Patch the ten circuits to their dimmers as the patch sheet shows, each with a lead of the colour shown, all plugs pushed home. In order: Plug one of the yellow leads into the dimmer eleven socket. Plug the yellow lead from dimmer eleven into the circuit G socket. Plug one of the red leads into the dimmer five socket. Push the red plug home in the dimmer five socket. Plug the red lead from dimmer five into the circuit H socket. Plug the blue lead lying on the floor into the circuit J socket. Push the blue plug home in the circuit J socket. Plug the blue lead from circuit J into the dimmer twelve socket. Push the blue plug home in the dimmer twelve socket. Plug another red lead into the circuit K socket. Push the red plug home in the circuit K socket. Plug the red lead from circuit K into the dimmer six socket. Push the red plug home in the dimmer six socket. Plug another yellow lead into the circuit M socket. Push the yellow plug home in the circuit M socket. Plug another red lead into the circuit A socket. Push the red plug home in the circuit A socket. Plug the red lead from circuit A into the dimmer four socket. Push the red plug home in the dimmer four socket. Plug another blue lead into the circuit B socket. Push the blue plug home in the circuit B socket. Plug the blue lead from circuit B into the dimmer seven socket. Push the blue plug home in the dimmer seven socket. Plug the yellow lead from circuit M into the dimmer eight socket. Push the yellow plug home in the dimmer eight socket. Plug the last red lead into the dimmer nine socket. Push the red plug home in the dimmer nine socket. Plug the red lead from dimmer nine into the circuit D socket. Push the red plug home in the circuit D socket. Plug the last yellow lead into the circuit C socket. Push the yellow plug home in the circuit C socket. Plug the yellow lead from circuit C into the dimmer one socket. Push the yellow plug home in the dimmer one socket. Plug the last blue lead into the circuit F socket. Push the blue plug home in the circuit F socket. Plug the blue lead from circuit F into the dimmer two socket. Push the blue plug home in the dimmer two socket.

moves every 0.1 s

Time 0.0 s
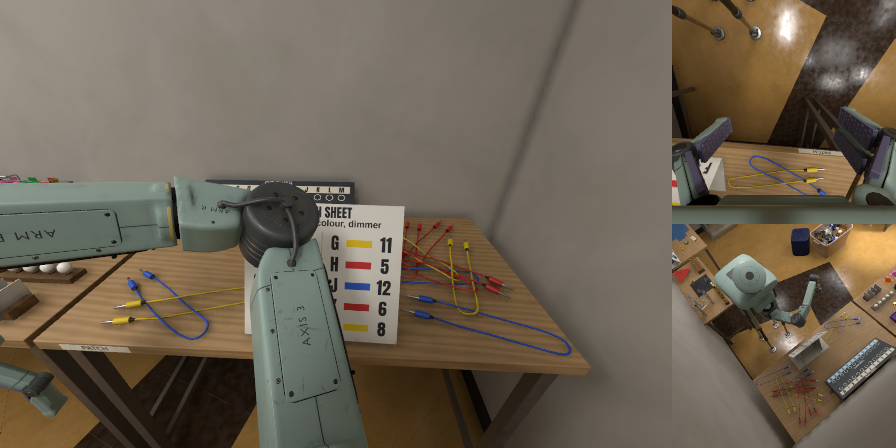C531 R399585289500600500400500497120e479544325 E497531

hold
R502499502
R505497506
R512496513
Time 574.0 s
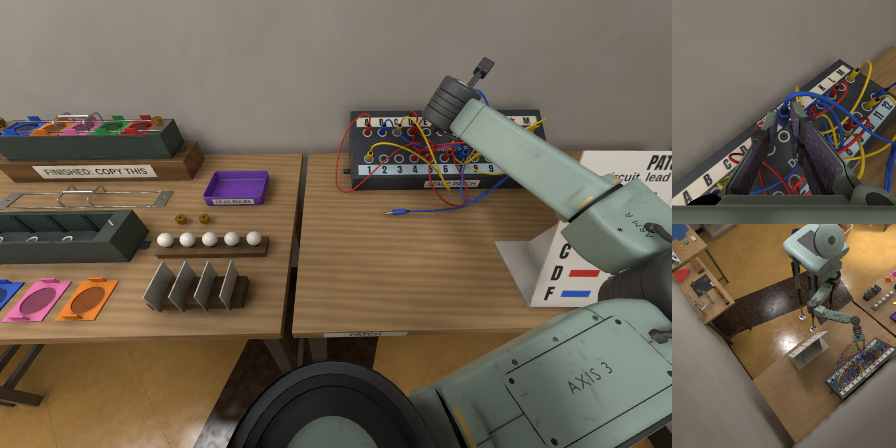C547 R576563410548532582576533443015e580555277 E498547

R500516510
R500519512
R500521512501500499500
R499521513e498511510
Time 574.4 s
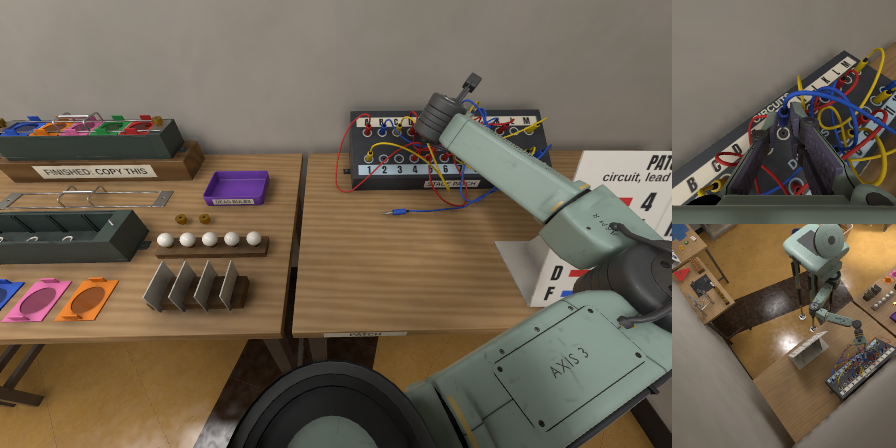C547 R576570415549531582576532443015e580560281 E498547

R500520512
R500516509
R499512506
R500509505
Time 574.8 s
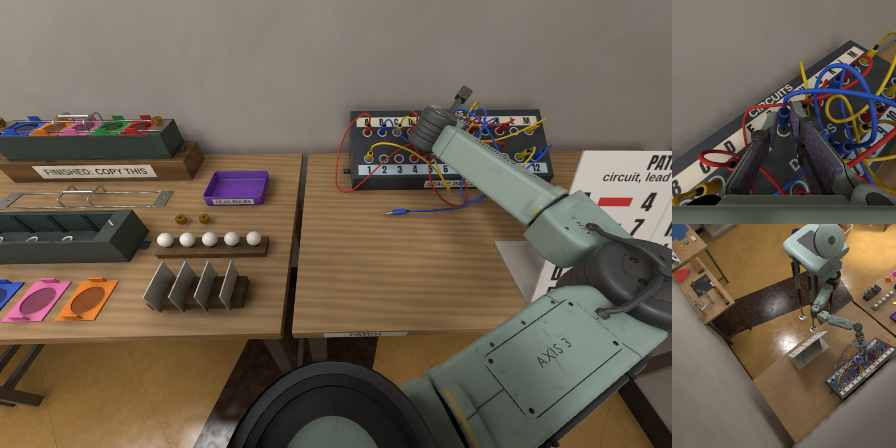C547 R576578419549531582576532443015e579564285 E498547

R500509505
R500511506
R500513507
R501513507
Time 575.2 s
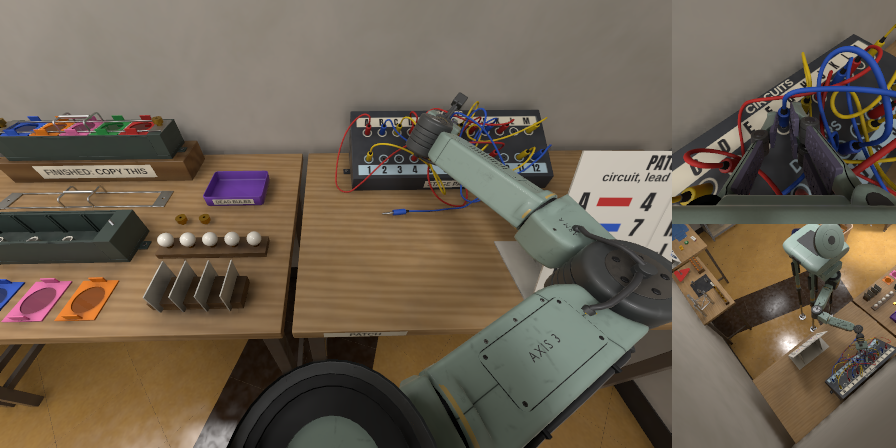C547 R576582422549530582576532443015e578567287 E498547

R500516507
R501514506
hold
hold
R500507503e499495501
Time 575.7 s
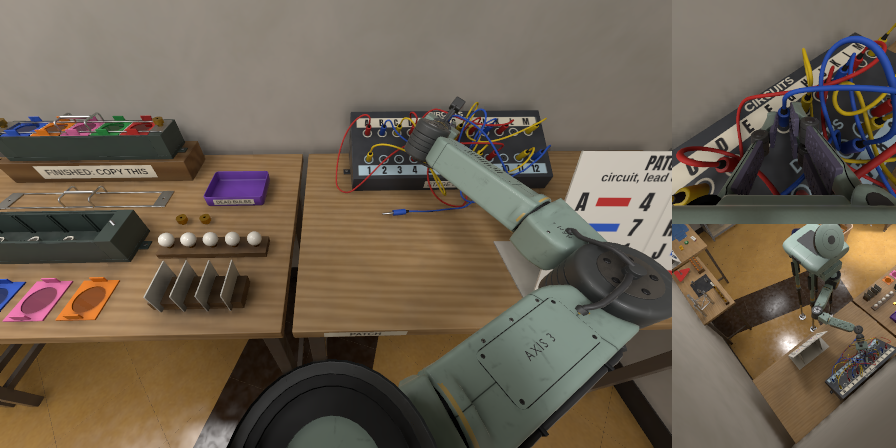C547 R576583423549529582576532443015e578569289 E498547

R500503501e499494501
R499502501
R499501500498500501510
R499500500499500501507
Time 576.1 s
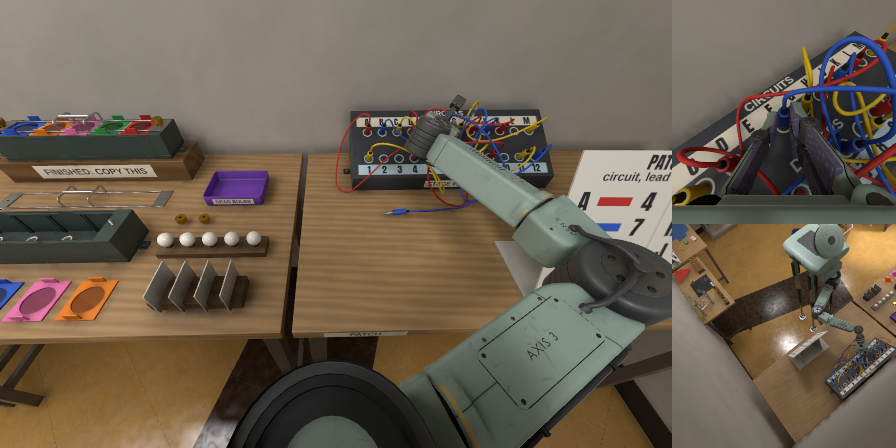C547 R576583422549530582576532443015e578567288 E498547

hold
R500500500
R501498500
R503491499
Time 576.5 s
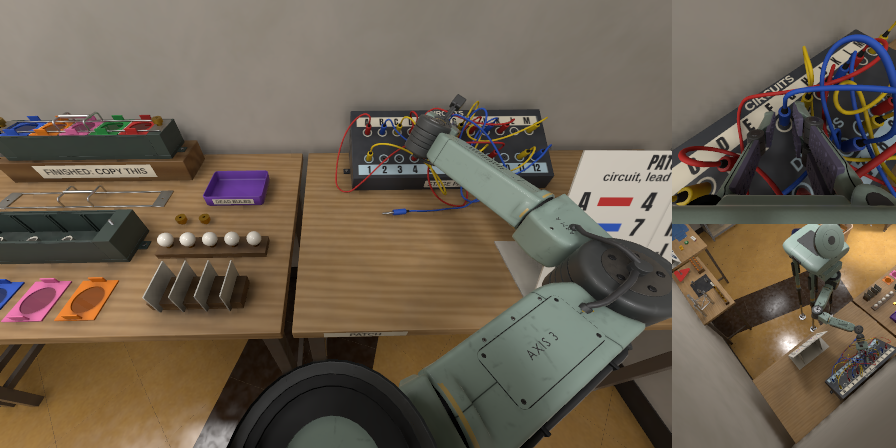C547 R576583422549531582576532443022e578567288 E498547

R505483498
R507479497
R507481497
R505486498
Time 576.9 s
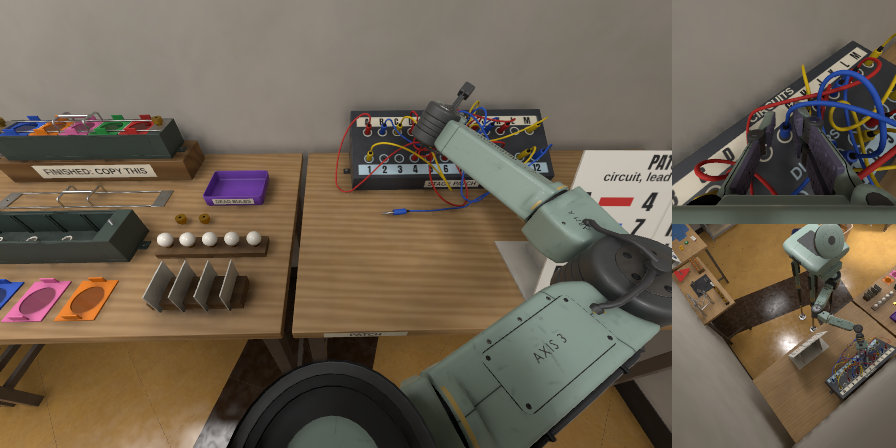C547 R578577422548531582576532443022e578564286 E498547

hold
hold
R501499499500500499488
Re500495498
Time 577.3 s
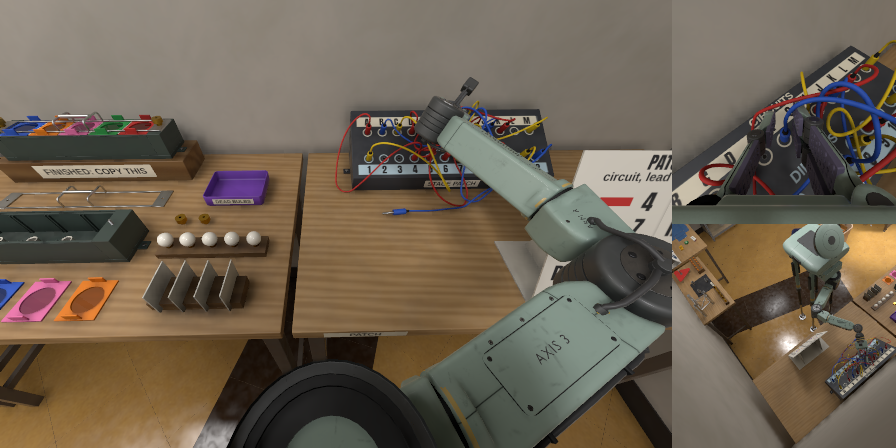C547 R579574421549531582576532443022e578563286 E498547

R500499499500500500500
hold
hold
R500502502
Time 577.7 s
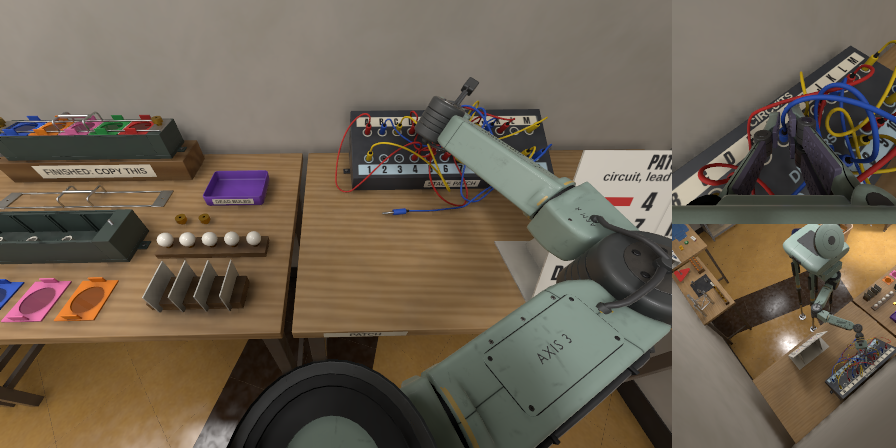C547 R579574421549531582576532443010e578562286 E498547

R500505503
R500509504
R500513506
R500515507
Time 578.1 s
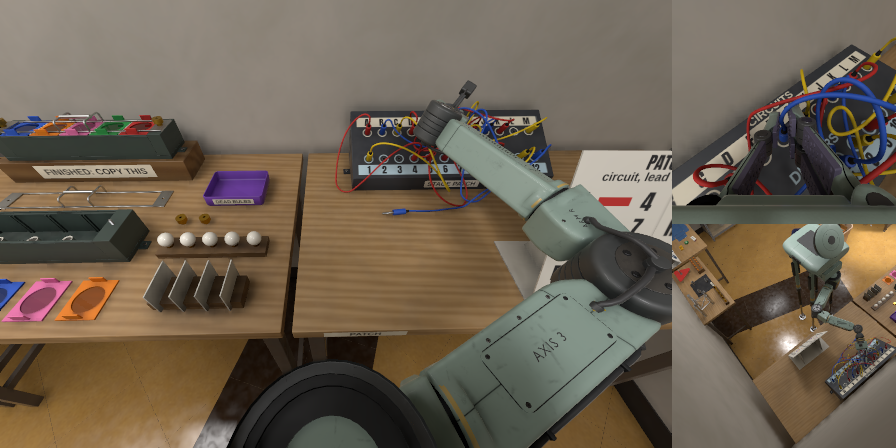C547 R579576423549530582576532443010e578564288 E498547

R501520510
R501523512
R499525513
R499518510499499501497
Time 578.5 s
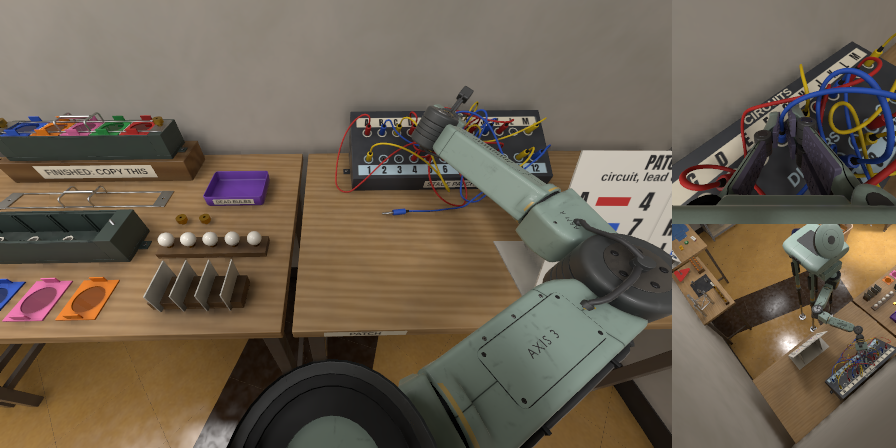C547 R580579424550530581576531442010e578566289 E498547

R499516509499499501508
hold
hold
hold
hold
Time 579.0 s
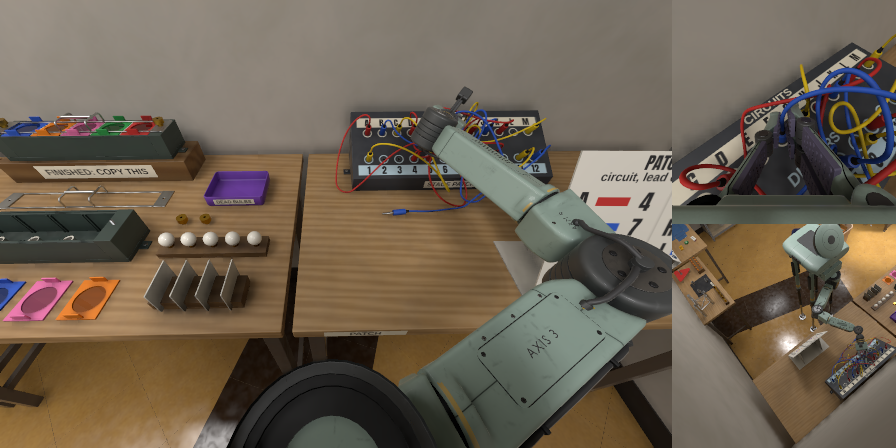C547 R580579424550529582576531442008e578566289 E498547

R499510506
R499505503
R499502502
R499501501499499501519
